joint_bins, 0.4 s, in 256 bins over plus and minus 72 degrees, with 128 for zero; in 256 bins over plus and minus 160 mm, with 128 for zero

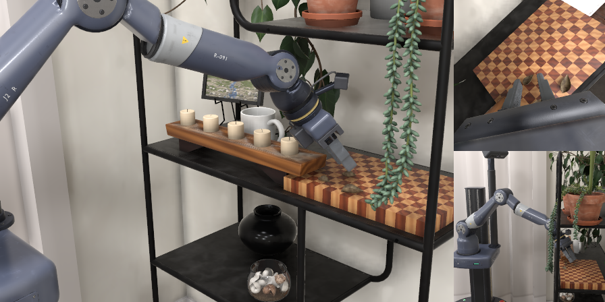R joints -71 57 52 -13 34 19, 317 685 63, 30 53 -79, 87 -49 1, 32. Torso joints 406. Camera 945 -189 438, -70 64 -32, 68 73 -3

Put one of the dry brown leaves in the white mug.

128 134 122 128 129 128 75 128
